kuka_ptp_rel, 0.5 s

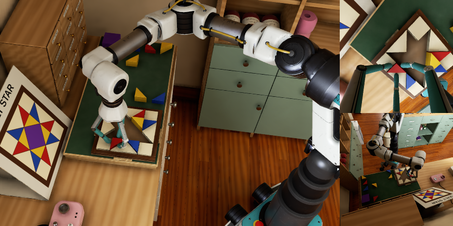R joints 44 78 -40 92 -100 91 41, 472 -484 64, 0 0 -100, -85 52 0, 30, tips 0 -21 199, 18 11 199, -19 11 199. Torso joints 309. Base. Camera 855 156 1165, -43 -44 -79, -77 63 6

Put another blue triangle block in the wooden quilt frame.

PTP_REL {A1 -1.33, A2 6.07, A3 1.09, A4 1.44, A5 4.58, A6 -0.72, A7 -0.40}
GRIP(31.7)
SET_thumb({thumb_x 0.0, thumb_y -0.9, thumb_z 1.0})
SET_index({index_x 0.9, index_y -0.3, index_z 0.1})
